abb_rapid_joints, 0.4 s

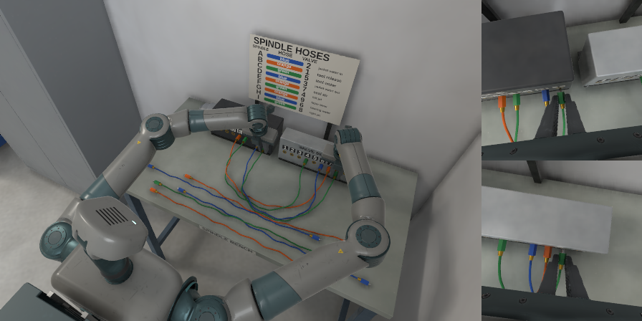R joints 109 46 -102 74 -85 83 -151, 756 -405 61, 25 -1 -97, -3 -100 0, 15. L joints 105 -3 -96 59 89 -82 60, 765 -97 62, 34 -1 -94, -3 -100 0, 14. Torso joints 511. Base. Camera -85 -398 1006, 60 29 -75, 43 -90 0
T_ROB_R: MoveAbsJ [109.4,46.2,-102.1,74.4,-85.0,82.6,-150.8], vmax, fine, tool0;
T_ROB_R: g_MoveTo 14.6;
T_ROB_L: MoveAbsJ [105.4,-2.6,-96.1,59.0,89.3,-81.7,60.3], vmax, fine, tool0;
T_ROB_L: g_MoveTo 14.4;
Set_torso [510.8];
Set_base [0.0,0.0,0.0];

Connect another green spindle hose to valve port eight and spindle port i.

T_ROB_R: MoveAbsJ [108.1,43.3,-101.7,68.3,-84.8,82.3,-154.0], vmax, fine, tool0;
T_ROB_R: g_MoveTo 0.0;
T_ROB_L: MoveAbsJ [104.3,-5.0,-95.9,52.0,88.8,-81.3,55.8], vmax, fine, tool0;
T_ROB_L: g_MoveTo 0.4;
Set_base [-0.6,0.1,0.0];
